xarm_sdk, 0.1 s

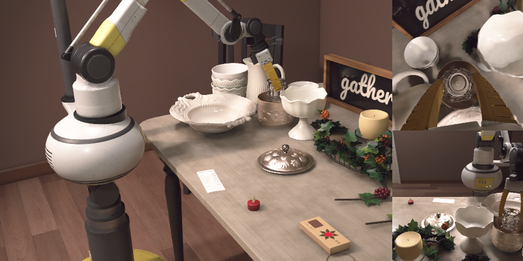R 735 22 147, 36 -13 -92, -35 -94 0, 66. Camera -337 -1812 867, 34 86 -39, 92 -39 -7
arm.set_servo_cartesian([735.0, 21.9, 146.6, 179.9, -22.4, -20.2])
arm.set_gripper_position(507)

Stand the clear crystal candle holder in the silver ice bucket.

arm.set_servo_cartesian([737.0, 20.9, 111.6, 179.9, -22.3, -20.2])
arm.set_gripper_position(410)
